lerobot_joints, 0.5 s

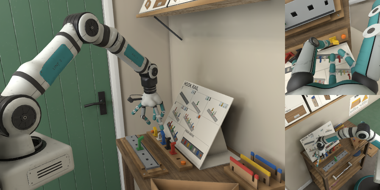R joints -4 46 80 5 47 13, 723 66 106, 12 7 -99, 97 -21 10, 34, tips 0 -25 147, 113 -37 129, 15 20 146, -14 20 147, -113 -37 129. Torso joints 774. Base. Camera -217 -756 548, 71 66 -24, 67 -74 -7
{"j1.pos": -4.1, "j2.pos": 45.7, "j3.pos": 79.8, "j4.pos": 5.2, "j5.pos": 47.1, "j6.pos": 12.9, "grip.pos": 21, "thumb_x.pos": 0.0, "thumb_y.pos": -24.8, "thumb_z.pos": 146.7, "index_x.pos": 112.7, "index_y.pos": -37.0, "index_z.pos": 129.1, "middle_x.pos": 14.6, "middle_y.pos": 20.1, "middle_z.pos": 146.4, "ring_x.pos": -14.1, "ring_y.pos": 20.2, "ring_z.pos": 146.6, "little_x.pos": -112.5, "little_y.pos": -36.8, "little_z.pos": 129.2, "t1.pos": 773.7, "forward.pos": 0.0, "left.pos": 0.0, "turn_left.pos": 0.0}

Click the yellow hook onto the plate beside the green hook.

{"j1.pos": -2.9, "j2.pos": 50.0, "j3.pos": 76.4, "j4.pos": 11.9, "j5.pos": 44.8, "j6.pos": 25.8, "grip.pos": 21, "thumb_x.pos": 0.0, "thumb_y.pos": -25.2, "thumb_z.pos": 146.9, "index_x.pos": 112.6, "index_y.pos": -37.0, "index_z.pos": 129.2, "middle_x.pos": 14.3, "middle_y.pos": 19.7, "middle_z.pos": 145.7, "ring_x.pos": -14.6, "ring_y.pos": 20.6, "ring_z.pos": 146.0, "little_x.pos": -111.8, "little_y.pos": -36.2, "little_z.pos": 129.7, "t1.pos": 773.7, "forward.pos": 0.0, "left.pos": 0.0, "turn_left.pos": 0.0}
